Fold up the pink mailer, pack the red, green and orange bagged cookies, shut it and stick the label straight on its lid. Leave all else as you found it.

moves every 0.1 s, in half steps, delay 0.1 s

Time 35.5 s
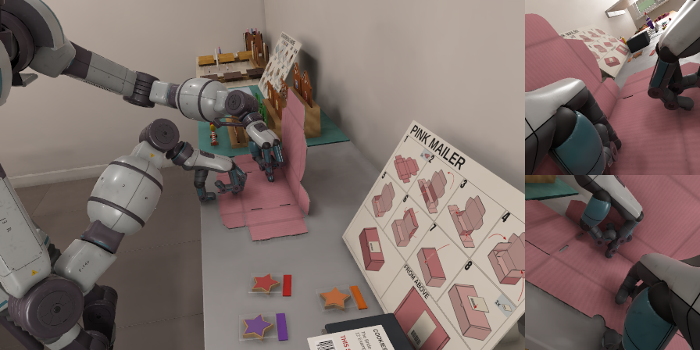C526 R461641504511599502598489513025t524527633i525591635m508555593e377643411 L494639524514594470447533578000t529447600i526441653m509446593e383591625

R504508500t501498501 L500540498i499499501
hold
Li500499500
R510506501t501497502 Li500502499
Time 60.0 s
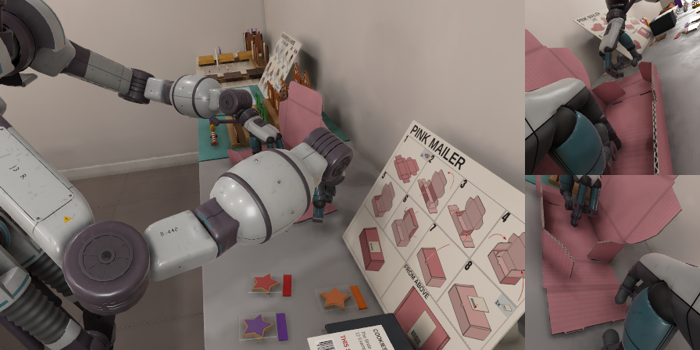C526 R524637472497600508529494596026t524526633i525590635m508555593e434594373 L496638535520595476433531568000t529446600i526440654m509446593e377588630

Li499500500
Li500501500
L500532500
hold
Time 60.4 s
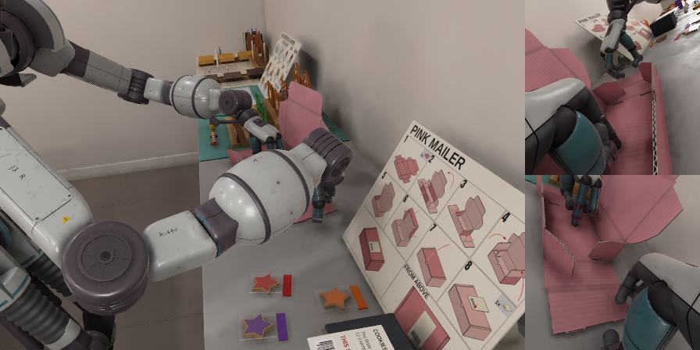C526 R524637472497600508529494596026t524526633i525590635m508555593e434594373 L496638535520595475433531567000t529446600i526440654m509446593e377589630

R502504502500502498500 L500534500
R497508510503506492500 L500536500
R493514516505508486500 L500540500
R493520512503506490500
R502520504
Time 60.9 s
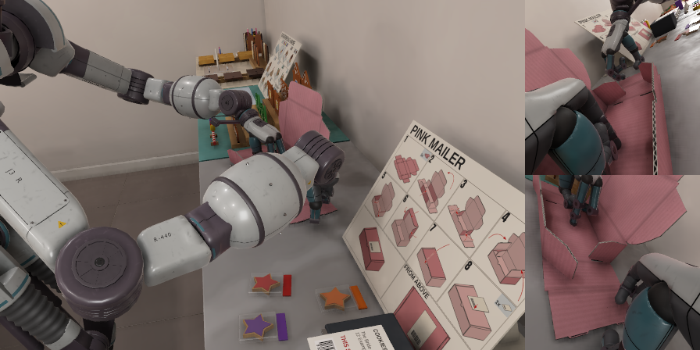C526 R523638473502600509532491594026t524526633i525590635m508555593e431596372 L496638535520595475433532567000t529446600i526440654m509446593e376589630

R506522500
R506520500
R504516500
hold
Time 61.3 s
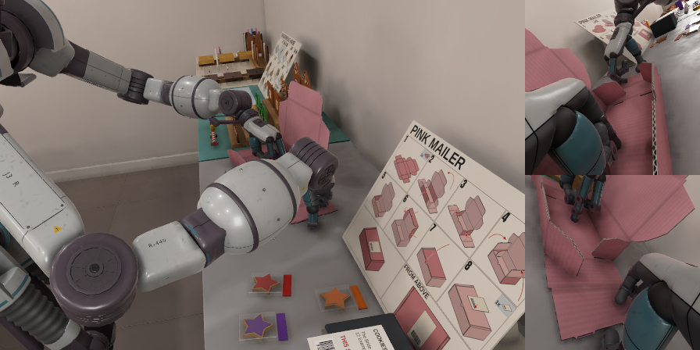C526 R523641474504599509533490594025t524526632i525590635m508555593e430598372 L496638535520595475433532567000t529446600i526440654m509446593e376589630

R506514502 L500542500
R506514502502500500500
Rt500499502 Li500502499
hold
Ri500500501
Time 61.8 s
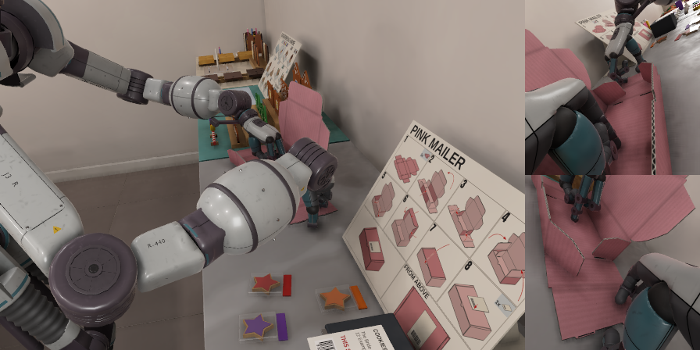C526 R523641474504599509533490594025t524527632i525590635m508555593e430598371 L496638535520595475433532567000t529446600i526439654m509446593e376589630

R503512508t501499503 Li500501500
R501510516 Li499500500
R499510520 Li500501500
R499508520 Li500503499
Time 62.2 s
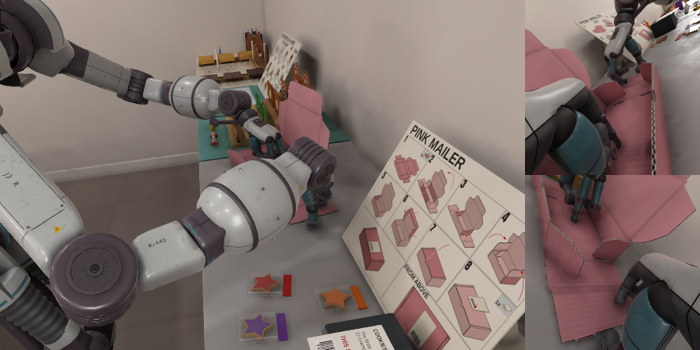C526 R522641475504599509533490594026t523526634i525590636m508555593e430598372 L496638535520595475433532567000t529445600i526439654m509446593e376589630

R499510516t502500501i500500499
hold
Rt504502500 Li500503499
Rt505503499
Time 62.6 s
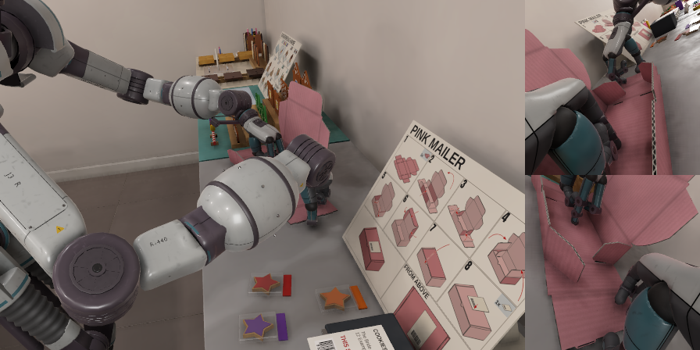C526 R522640476504599509532490594028t521523635i525590635m508555593e431598372 L496638535520595475433532567000t529446600i526440654m509446593e376589630

hold
Rt506504498
R501510512
R499502514t506505498e502496498
R499490516
R497480520t507506498
R495476522t507506497 Li500502499
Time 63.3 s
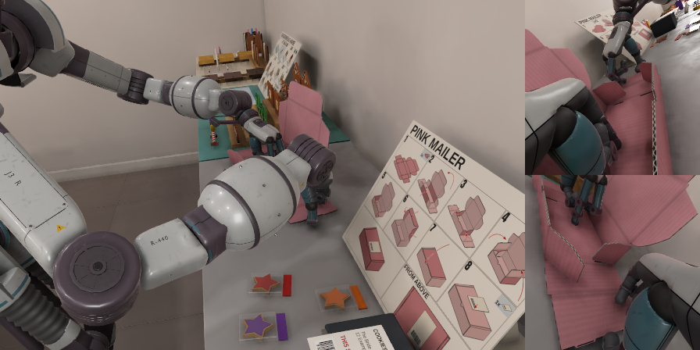C526 R522639476505599509532490594028t522523635i525590635m508555593e431596372 L497638535520595475433532567000t529446600i526441653m509446593e376589630

R492474528500498502500t508507497
R490474533502494502500t508508496 L498542500
R487474539504490500500
R487476539506490498500
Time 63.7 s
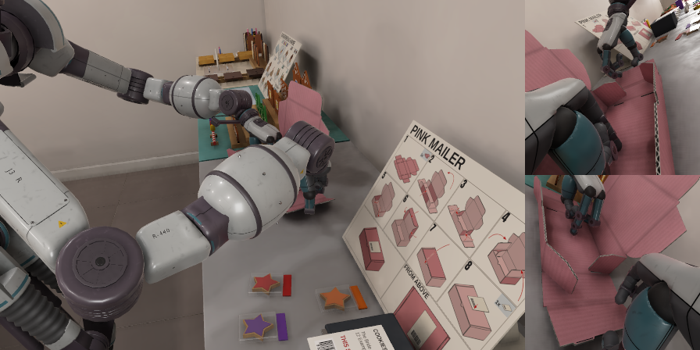C526 R520632479504599510528489595026t525525633i525590635m508555593e434595373 L497638535520595475433532567000t529446600i527445652m509446593e376589630

R490488529506494500500t505506499 Li499497501
R497506514t503504500 Li499496501
R509524491506502500500
R516536469508504499500t501501502 Li499496502
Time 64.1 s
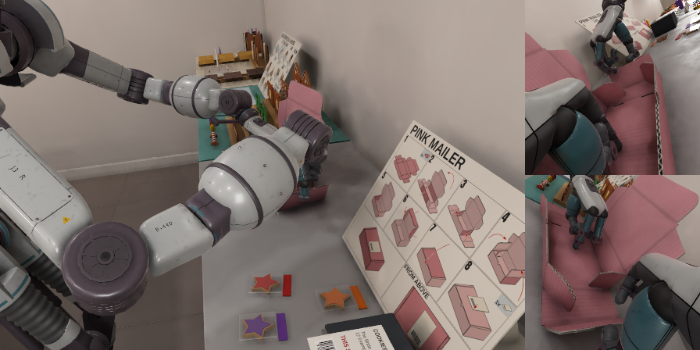C526 R518628484504599513524486596022t528530630i525590635m508555593e434595374 L496638535520595475433532567000t529446600i527444652m509446593e376589630

R521542459510506499500t499500503 Li499493502
R518538465510506499500t499499503 Li499494502
R514542477506504498500t498498502 Li499495501
R509544489504502498500t497497501
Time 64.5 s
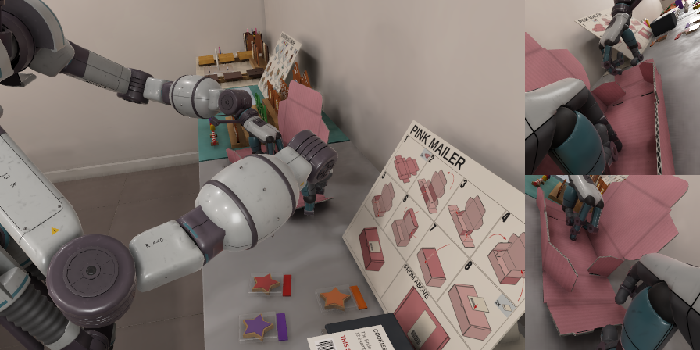C526 R522635476506598520527479594023t527529633i525590635m508555593e428599370 L496639536520595476433531567000t529447600i526443653m509446593e376588630

R506534496 Li499496501
R506518498t498498500
R506508500500500500500
hold
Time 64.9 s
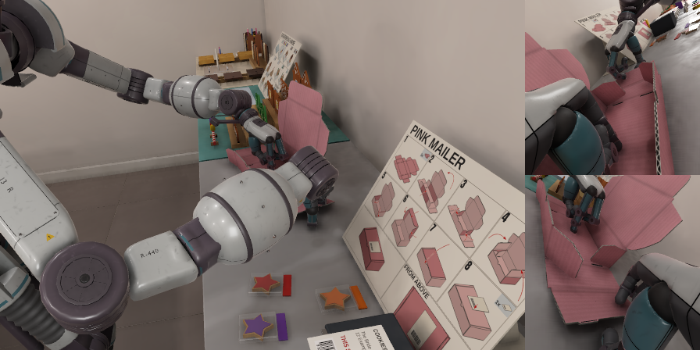C526 R522639475507597521527477594025t525527634i525590635m508555593e427600370 L496639536520595476433531567000t529448601i526444652m509446593e376588630

Ri500500501 L502542494i499495501
R504506502 Li499494502
R494506524500496502500
R485502543500492500500 Lt501498500i499493502
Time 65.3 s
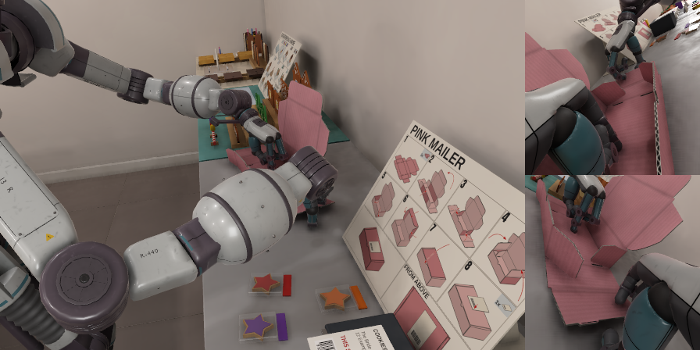C526 R521639477507597522526477594026t524526633i525590636m508555593e427600371 L496638536520595476433531567000t529448601i526444652m509446593e376588630

R481476547504488500500
R481446539508486499500 Li499492502
R484432533512486499500
R482436537516486499500 Li498491502
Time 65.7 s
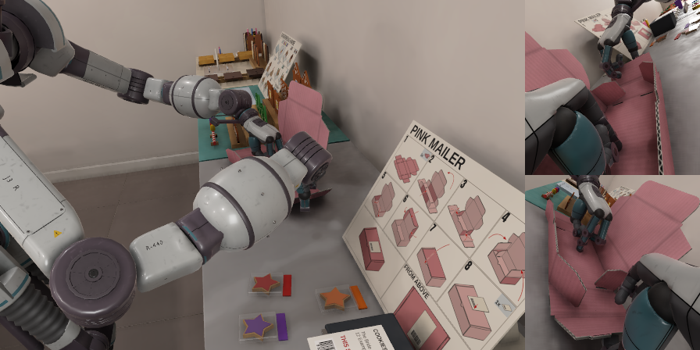C526 R517631485507596526518473595026t524526634i525590636m508555593e428601373 L496639536520595475433531567000t530448601i527444652m509446593e376588630

R481442543520486499500e503502510
R479448551524486500500e501510516 Li498490503
R478456557526486500500t501500499 Lt500499500
R478468563526488500500
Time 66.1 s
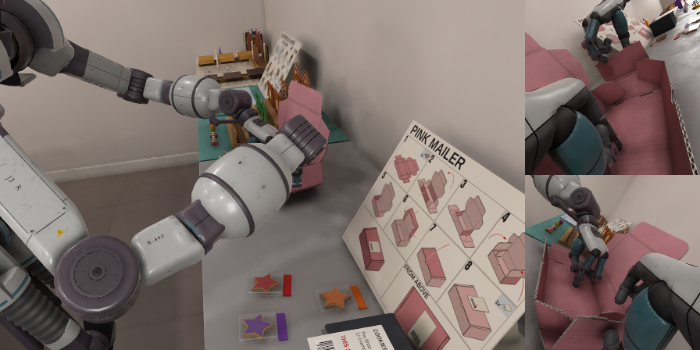C526 R511617495505591541508459591026t523526634i525590636m508555593e429601375 L496638536520595476433531567000t530448601i526444652m509446593e376588630

R478474565526490500500 Li498489503
R477484569524494500500
R477496571520496501500t501501500
R479506569518498501500 Li498488503
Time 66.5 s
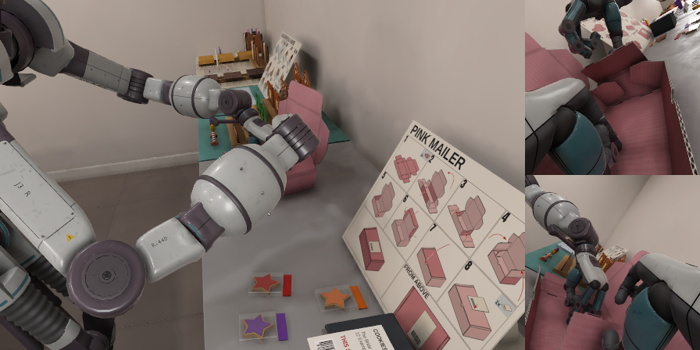C526 R505611510503582557502443582026t524526633i525590636m508555593e428608383 L496639536520595476433531567000t529448601i526444652m509446593e376588630

R484518553514500501500t500501500 Li498488503
R492526534510502501500 Li498487503
R503520508506500500500
R511508487 Li498486504
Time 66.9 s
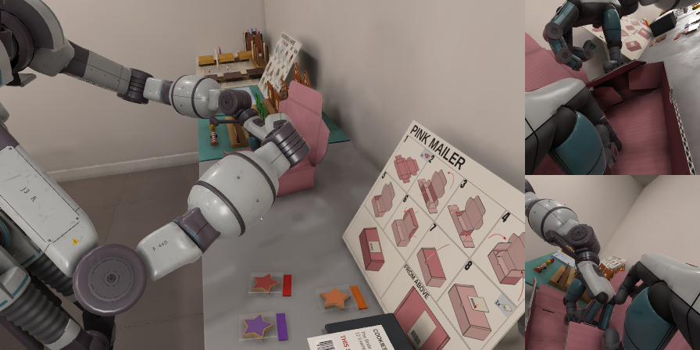C526 R501613520502577564501436577025t524527633i525590636m508555593e425614391 L496639536520595476433531567000t529448601i526443653m509446593e376588630

R523500459498500502500t500499501
R532494436492500501500t500498501e509472458
R539492422488500499500e517460451 Lt500498500i497485504
R539498418484498499500t500498501
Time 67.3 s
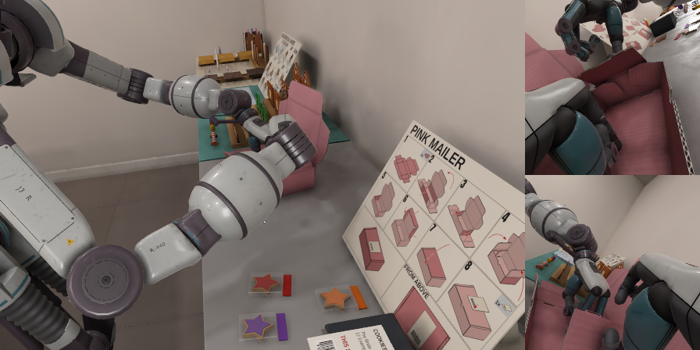C526 R505611508503580560501440580025t524526633i525590636m508555593e426609384 L496638536520595475433531567000t530447601i526443653m509446593e376588630

R535508418482498495500 Li497484504
R534508416483502491500 Lt500499499
R528508414485502491500
R524504409487502491500t500501499 Li497484504
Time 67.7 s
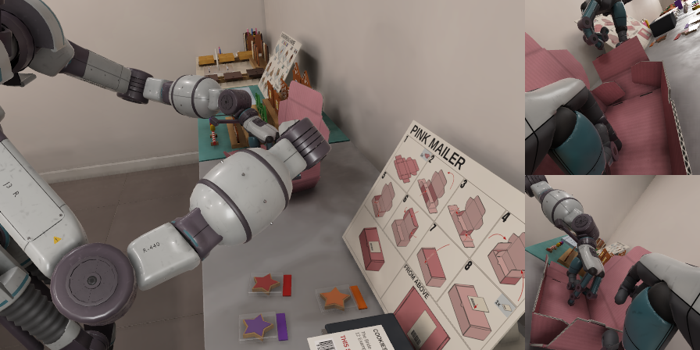C526 R511611492507586551498449586027t524525634i525590636m508555593e427604376 L496638536520595475433531567000t529446600i526441653m509446593e376588630

R522504407487502491500 Li497485504
R520506415488504493500
R513506449492502497500e490478465
R509506483 Li497487503
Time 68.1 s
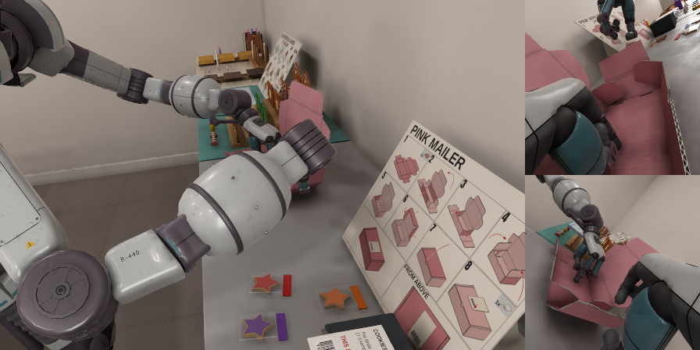C526 R514611472513589543497457590026t524526633i525590636m508555593e423598363 L496638536520595475433532567000t529446600i526441653m509446593e376588630

hold
Li497485504
Li497486504
Li497484504
Li497487504
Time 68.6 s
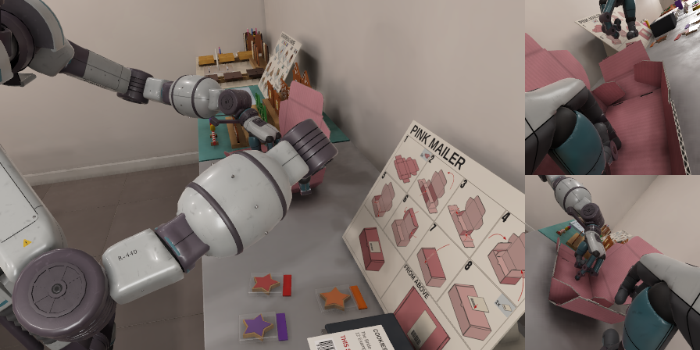C526 R514611472513590542497458591026t524526633i525590636m508555593e423597363 L496638536520595475433532567000t529446600i526440653m509446593e376588630

R506504502 Li497486504
Li497487504
Li498488503
Li498488503
R508506501500500500500 Li498487503
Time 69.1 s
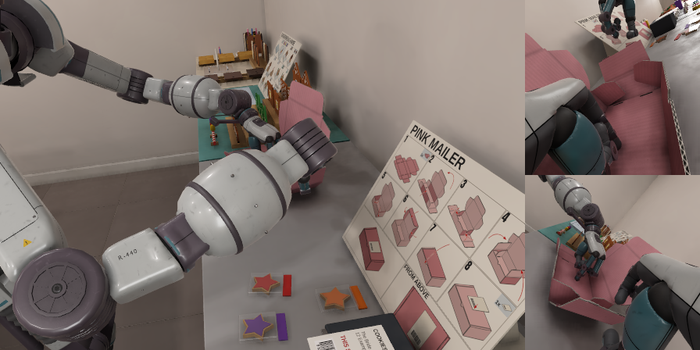C526 R514611472513590542497458591026t524526633i525590636m508555593e423597363 L496638536520595475433532567000t529446600i526441653m509446593e376588630

Rt500499502i499501502 Li498488503
R506506500t500494510i498509511 Li497487504
Rt501480519i497524518 Li498491503
Rt499469517i498531514 Li498493503
